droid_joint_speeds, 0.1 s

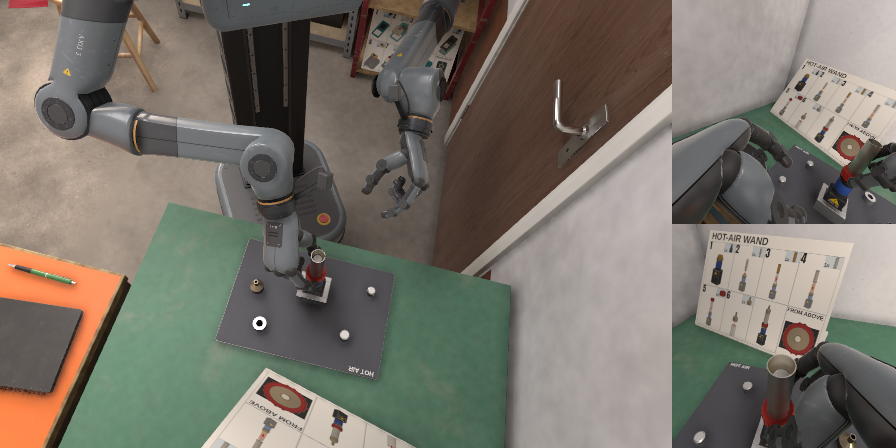R joints 15 40 -53 120 -3 -75 116, 515 -75 126, 25 46 -85, 80 -60 -9, 17, tips 15 22 123, 25 68 125, 6 44 64, -13 42 57. L joints -18 43 -36 134 -6 -35 96, 433 81 167, 24 -75 -61, -95 -30 0, 28, tips 17 -16 123, 26 -76 125, 6 -44 74, -13 -40 66. Torso joints 696. Camera 744 -187 864, -37 22 -90, 33 94 10

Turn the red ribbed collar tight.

[0.08, -0.65, -0.09, -0.32, -0.49, -1.04, 0.80, 0.98, 0.013, 0.001, 0.000, 0.000, 0.000, 0.000, 0.000, 0.010, -0.009, -0.002, 0.012, -0.007, 0.00, 0.01, 0.01, 0.03, 0.01, -0.02, 0.00, 0.71, 0.000, 0.000, 0.000, 0.000, 0.000, 0.000, 0.000, 0.000, 0.000, 0.000, 0.000, 0.000, -0.010]
